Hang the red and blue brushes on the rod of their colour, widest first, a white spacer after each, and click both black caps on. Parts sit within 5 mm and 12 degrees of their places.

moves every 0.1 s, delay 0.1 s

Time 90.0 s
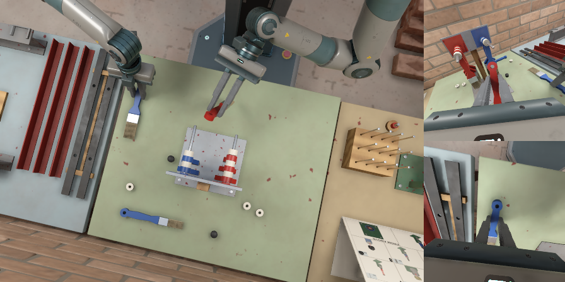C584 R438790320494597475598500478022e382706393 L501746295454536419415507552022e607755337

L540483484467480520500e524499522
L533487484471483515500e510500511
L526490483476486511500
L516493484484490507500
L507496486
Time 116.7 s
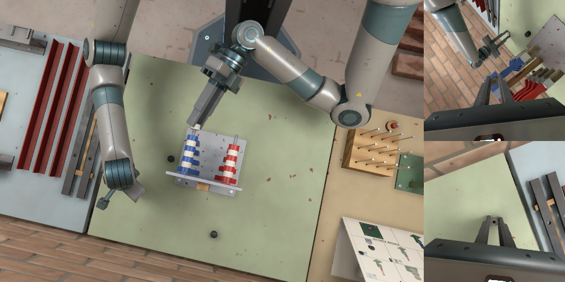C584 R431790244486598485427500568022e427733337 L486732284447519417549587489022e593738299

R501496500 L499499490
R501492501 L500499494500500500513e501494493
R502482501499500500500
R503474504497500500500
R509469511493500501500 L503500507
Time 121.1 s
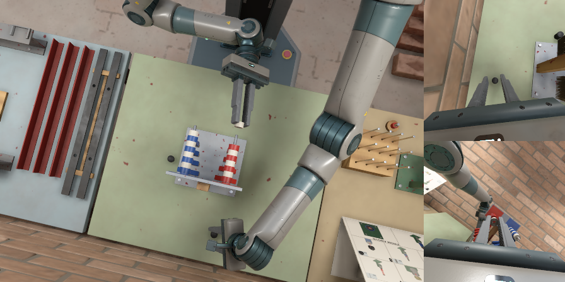C584 R517730285487482403416450520022e448756381 L497780207463593498496500600036e573713276

R497499490 L500521501
R497499489 L500521501
R497499489 L500518501
R497499490 L500513502
R498499492e498498490 L500508502
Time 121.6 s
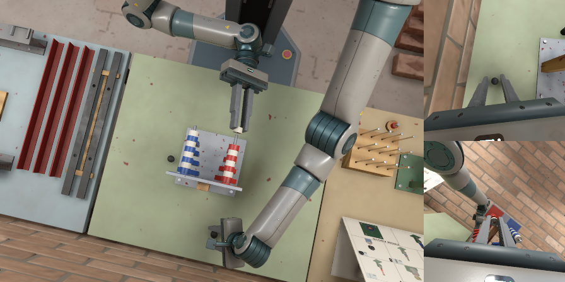C584 R516730281487482403416450520022e447755379 L497788206463593499496500600036e570713277

R499499494 L501505502500500500464
hold
hold
hold
hold
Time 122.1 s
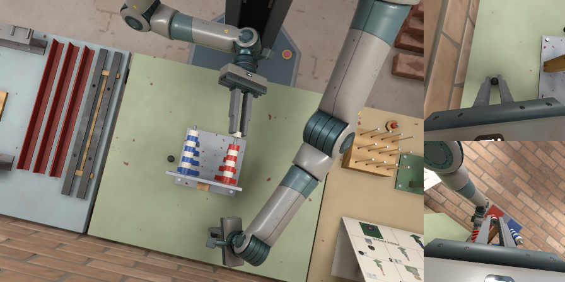C584 R515730278487482403416450520022e447755377 L497790207462593499496500600021e569713278

hold
R499500495 L501496501
R497500490 L501491501
R497499487 L502483501499499501500
R497499488 L504476501498499503500
R498499492 L511475504495497507500
R499499495500500500513 L519476506491494510500
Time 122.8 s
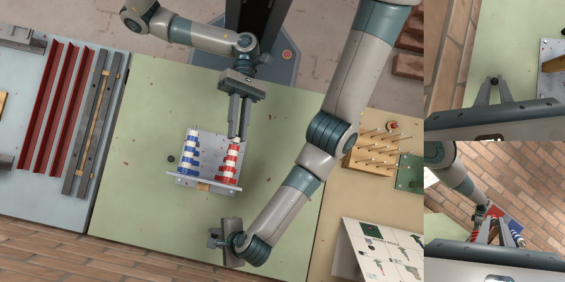C584 R514730274487482403416450520022e446754375 L497786207462592497496501600021e572715278

L528479511487489512500
L534481514483484511500
R502499506 L539482520481480508500
R503500514500501500500 L540482525479477504500
R502503526503503502500e506504515 L540479532478478500500
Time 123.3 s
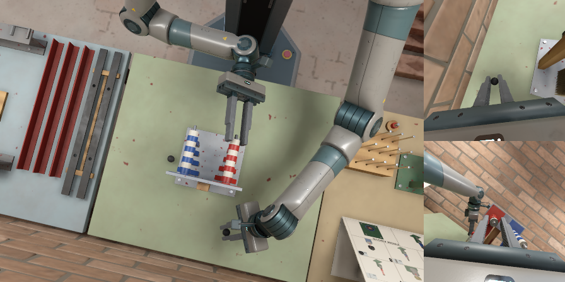C584 R514730273487482403416450520035e446754374 L508778210453584474478518596021e596732291

R498506536507506503500e511506525 L538476537476481498500
R486515537517512506500e519507532 L535475542474484497500
R472525534528518509500e528508535 L531476545472486499500
R458534526538520511500e528507529 L526476549472488499500
R448541520544517510500e523505519 L521476552473490499500
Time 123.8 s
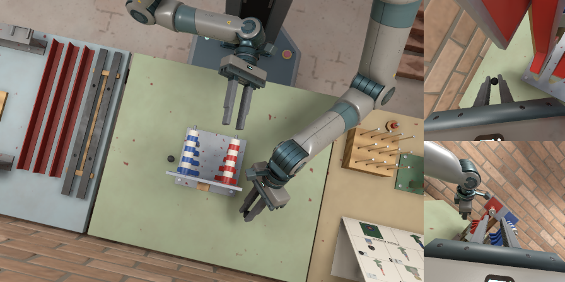C584 R511734285477496403421442521035e451757384 L523770225465569437456547576021e612747316

R442545512546510507500e505501507 L516475555474492496500
R439547506545503502500e487498496 L512474558476494493500
R440545501541496497500e471494494 L507473559477496492500
R445542496536490493500e457489490 L503471559478498492500
R453538492533486490500 L499470558478500494500
